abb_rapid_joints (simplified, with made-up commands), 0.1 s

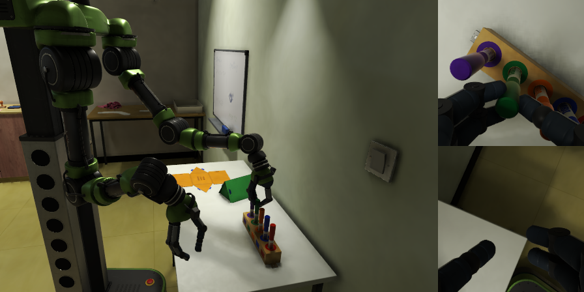R joints 36 -10 129 33 -89 105, 419 -407 942, 22 -28 -93, -77 -64 2, 29, tips 0 -23 146, 12 22 146, -12 23 147. L joints -28 38 59 11 -65 157, 655 -95 902, -5 9 -99, 67 -74 -10, 7, tips 0 13 143, 12 -13 146, -12 -9 145. Torso joints 654. Base. Camera 469 -1006 1458, 3 94 -34, 100 -2 3
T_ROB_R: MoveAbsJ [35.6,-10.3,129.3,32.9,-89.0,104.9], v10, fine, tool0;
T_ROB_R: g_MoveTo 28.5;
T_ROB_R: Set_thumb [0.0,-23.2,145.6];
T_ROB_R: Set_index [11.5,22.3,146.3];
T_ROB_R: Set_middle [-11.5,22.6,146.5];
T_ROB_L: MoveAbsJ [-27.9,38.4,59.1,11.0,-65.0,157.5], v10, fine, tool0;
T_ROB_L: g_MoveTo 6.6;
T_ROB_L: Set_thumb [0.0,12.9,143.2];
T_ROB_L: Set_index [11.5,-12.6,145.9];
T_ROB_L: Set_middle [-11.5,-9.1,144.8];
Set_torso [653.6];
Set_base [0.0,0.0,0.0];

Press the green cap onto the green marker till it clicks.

T_ROB_R: Set_thumb [0.0,-23.1,145.7];
T_ROB_R: Set_index [11.5,22.6,146.4];
T_ROB_R: Set_middle [-11.5,23.5,146.5];
T_ROB_L: MoveAbsJ [-27.9,38.4,57.1,11.2,-63.0,157.0], v80, fine, tool0;
T_ROB_L: g_MoveTo 0.0;
T_ROB_L: Set_thumb [0.0,-11.8,130.4];
T_ROB_L: Set_index [11.5,9.2,135.5];
T_ROB_L: Set_middle [-11.5,10.4,135.0];
